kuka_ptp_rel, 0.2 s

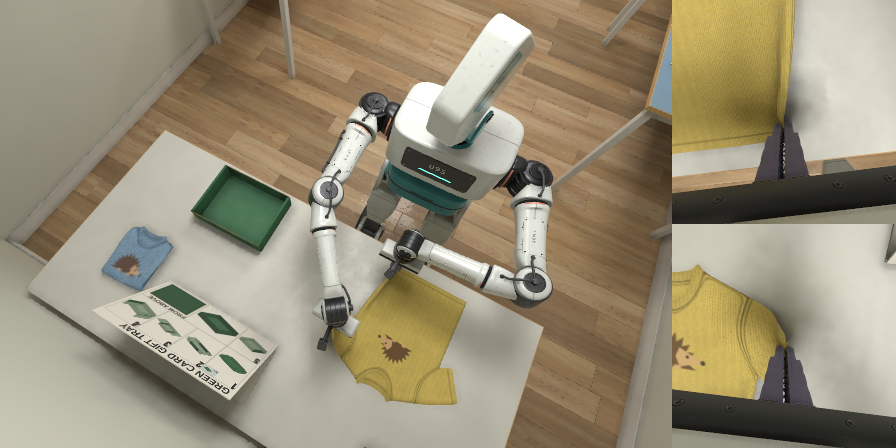R joints 91 2 -103 40 -78 81 41, 616 -61 34, 2 4 -100, -8 -100 -4, 3. L joints 94 18 -102 111 -90 80 91, 361 27 27, 0 1 -100, -1 -100 -1, 3. Torso joints 280. Base. Camera 732 -34 1196, -33 -15 -93, -47 88 3

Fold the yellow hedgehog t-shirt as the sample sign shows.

R: PTP_REL {A1 2.38, A2 -0.79, A3 0.86, A4 -0.92, A5 1.02, A6 3.32, A7 0.92}
R: GRIP(2.3)
L: PTP_REL {A1 1.20, A2 3.19, A3 2.05, A4 2.21, A5 1.66, A6 -0.07, A7 -2.14}
L: GRIP(1.2)
